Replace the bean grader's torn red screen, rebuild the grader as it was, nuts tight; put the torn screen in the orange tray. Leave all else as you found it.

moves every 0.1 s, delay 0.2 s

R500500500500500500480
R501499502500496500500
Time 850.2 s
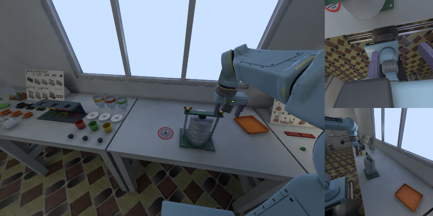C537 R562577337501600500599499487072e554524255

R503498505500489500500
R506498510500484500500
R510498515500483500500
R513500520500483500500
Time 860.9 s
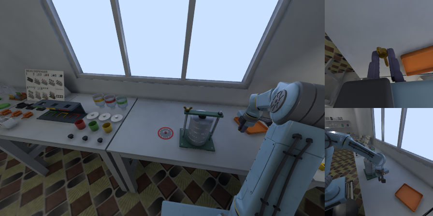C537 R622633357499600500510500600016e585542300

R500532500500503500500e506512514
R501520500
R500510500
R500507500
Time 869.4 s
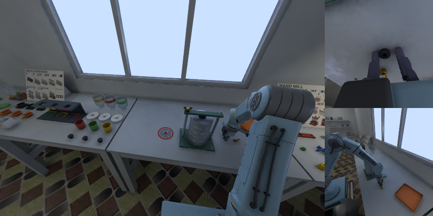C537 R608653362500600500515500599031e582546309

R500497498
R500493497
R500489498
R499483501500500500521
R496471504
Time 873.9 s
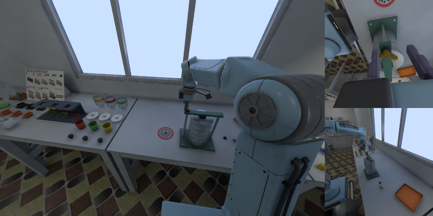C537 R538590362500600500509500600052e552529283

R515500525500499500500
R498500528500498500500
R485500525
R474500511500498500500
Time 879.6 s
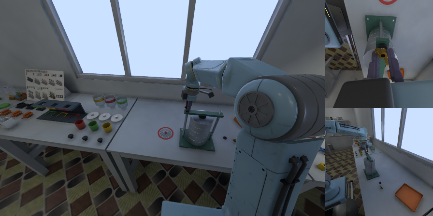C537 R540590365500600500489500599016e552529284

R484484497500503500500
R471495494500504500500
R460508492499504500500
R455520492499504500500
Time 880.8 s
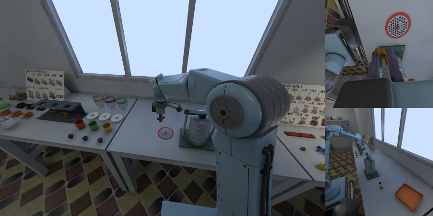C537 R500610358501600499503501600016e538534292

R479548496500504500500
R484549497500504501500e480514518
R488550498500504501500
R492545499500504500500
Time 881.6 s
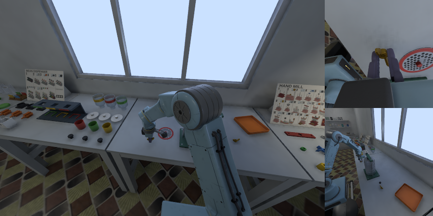C537 R487650355500600499515501599016e524545307

R500505500
R501503500
hold
hold
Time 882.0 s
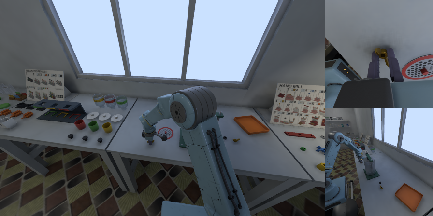C537 R487653355500600500515500599016e524546308

R500500500500500500500
hold
hold
hold
R500500500500500500514
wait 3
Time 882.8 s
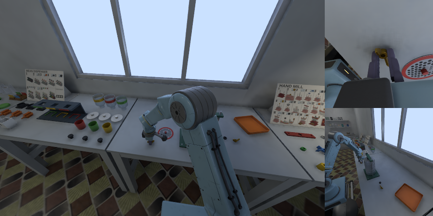C537 R487653355500600500515500599020e524546308

R500498500
R500494498
R500488498
R500481498500500499500
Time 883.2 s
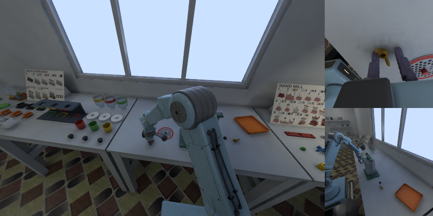C537 R487652355499600500515500599030e524546307

R501473500
R502462501
R506452502
R512449501
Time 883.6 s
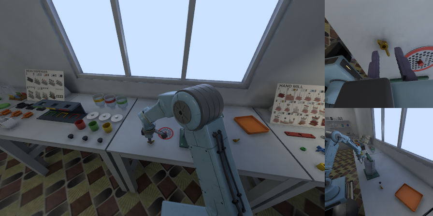C537 R487642354500600500515500599030e527541302

R518448503
R522450504
R526452505
R531454505
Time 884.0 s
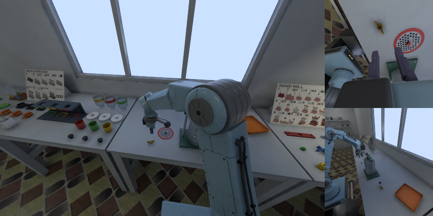C537 R493620355500600500515500599030e535534293

R534457506500499500500
R537460507
R541463507
R543467507
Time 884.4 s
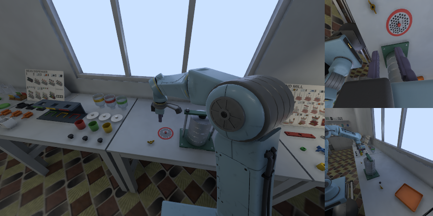C537 R507600358500600500515500599030e543530285

R546471508
R547478509
R544490508
R533505506
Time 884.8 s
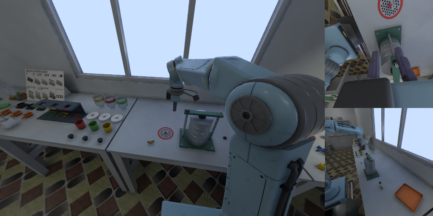C537 R526586361500600500515500599030e548529282

R520517503
R508522502
R502521501
R500517502
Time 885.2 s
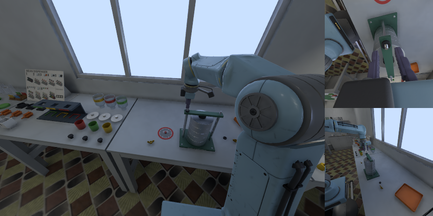C537 R539590363500600500515500599030e551529283

R500512502500500501500
hold
hold
hold
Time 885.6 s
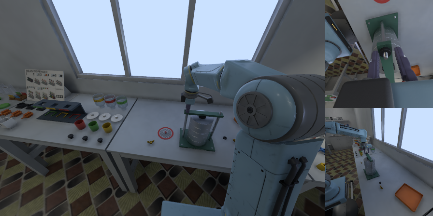C537 R539596364500600500515500599030e551529284

R500500501
R500500502500500500470
hold
hold
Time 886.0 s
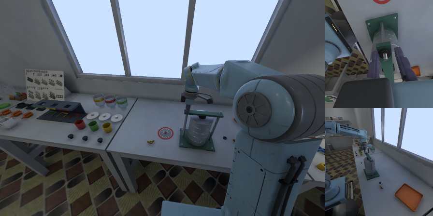C537 R539596364500600500515500599029e551529285

hold
R500499500
R500495500
R500489500
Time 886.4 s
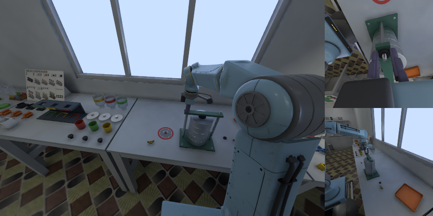C537 R539596364500600500515500599021e551529285

R500483500
R499479499
R495479493
R490482484
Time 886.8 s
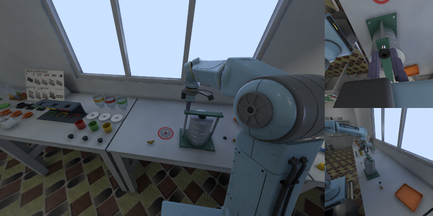C537 R539589364500600500515500599021e551529284

R484496474
R479512467
R479528468
R482538472
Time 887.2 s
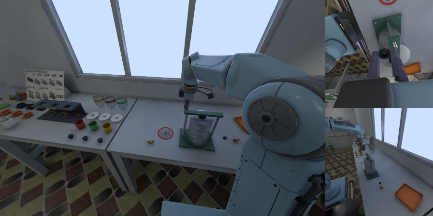C537 R532587354500600500515500599021e550527275

R486545478
R489548482
R491550486
R493552489
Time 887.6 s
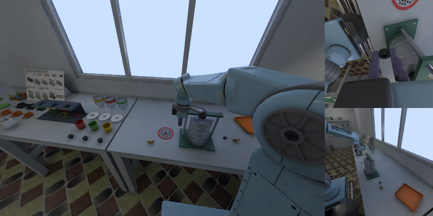C537 R526606344500600500514500599021e549526271

R495552492500501499500
R496552494
R497551495
R499551496
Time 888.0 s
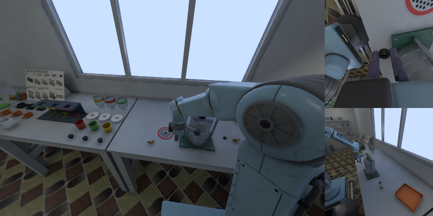C537 R523629340500600500515500599021e547528280

R499546498e488512529
R500537499
R500525500
R501515501
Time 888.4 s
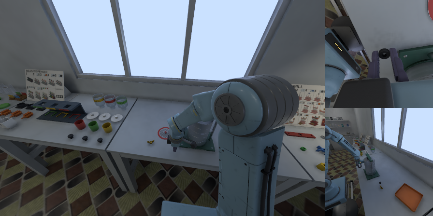C537 R523648339500600500515500599021e542533292

R500509500
R500505499
R500502500
hold
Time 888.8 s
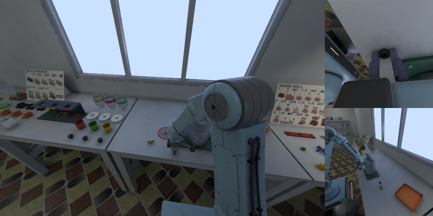C537 R523653339500600500515500599021e541535296

hold
R500500500
hold
hold
hold
R500500500500500500510
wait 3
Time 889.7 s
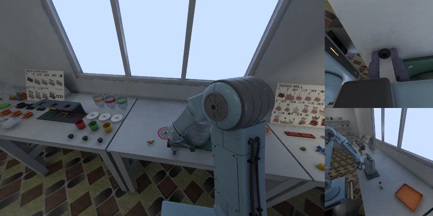C537 R523653339500600500515500599031e541535296

R500499500
R500497498
R499493497
R499489498
R500482500500500500507
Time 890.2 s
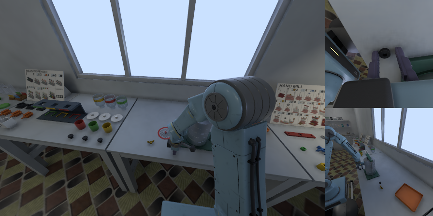C537 R523652338500600500515500599031e541534294

R501470501
R502459501
R503452502
R505449503
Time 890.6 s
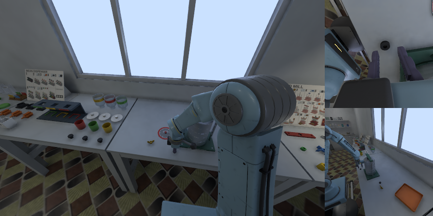C537 R523639338500600500515500599038e545530285

R508449505
R512450507
R516450509
R519453511
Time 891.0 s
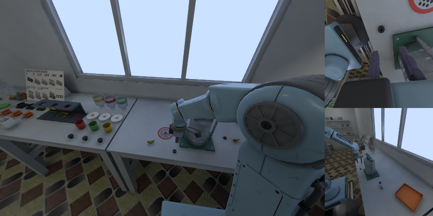C537 R526619340500600500515500599038e549526272

R524455515500499500500
R528461517
R533467520
R538474523
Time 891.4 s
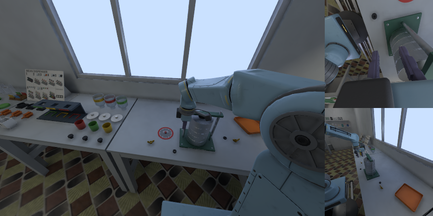C537 R536597346500600500514499599038e551525268

R542484525
R540496523
R532509518
R521517512
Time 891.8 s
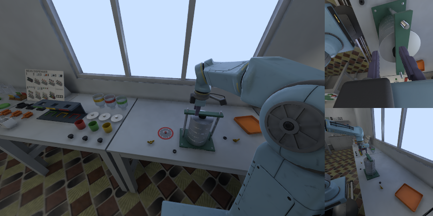C537 R552589355500600500515500599038e554527275

R509518505
R502516501
R500512501
R500508503
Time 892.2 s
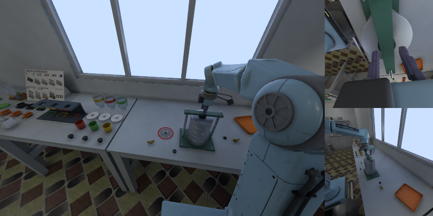C537 R559596359500600500515500599038e555528279

hold
hold
hold
R500500500
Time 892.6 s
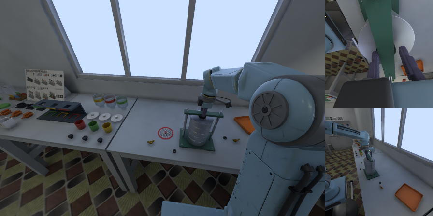C537 R559599360501600500515500599038e555528281

R500500501500500501462
hold
R501500501500500500500
hold
R500500500
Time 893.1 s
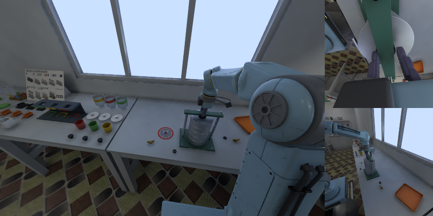C537 R559599360500600500514500599028e555528281

hold
R500499500
R500493500
R500484500
R500475500
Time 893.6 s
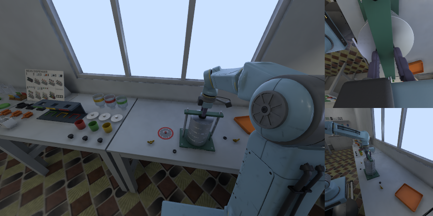C537 R559598360500600500514500599028e555528281

R502470500
R509471504
R520478508
R534491514
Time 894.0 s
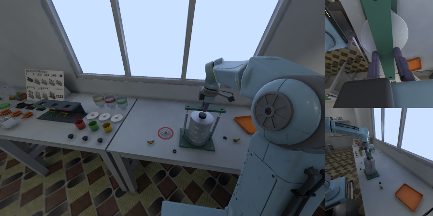C537 R560587360500600500514500599028e556528279

R545503518
R548515520
R547522519
R543529517
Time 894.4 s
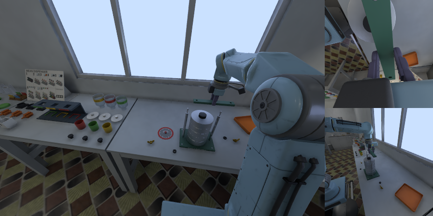C537 R576585366500600500515500599028e561531288

R539534516
R535538514
R532542513
R528545511e512515522
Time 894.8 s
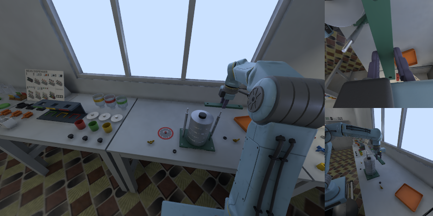C537 R594599374500600499515501599028e568537299

R524548509
R518549507
R515551506501501500500
R510553505
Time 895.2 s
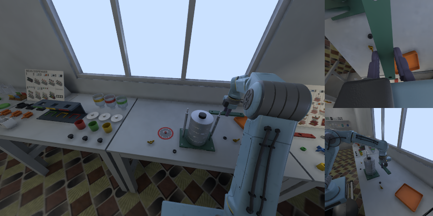C537 R606619378500600499514501599028e574544309

R507552503
R504547501
R502539501
R500525500
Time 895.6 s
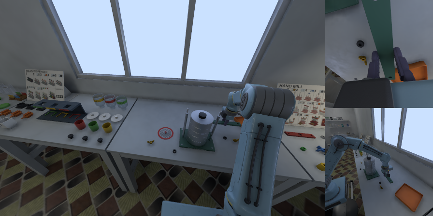C537 R610642380500600500515500599028e579552317

R500514500
R500507499
R500505499
hold
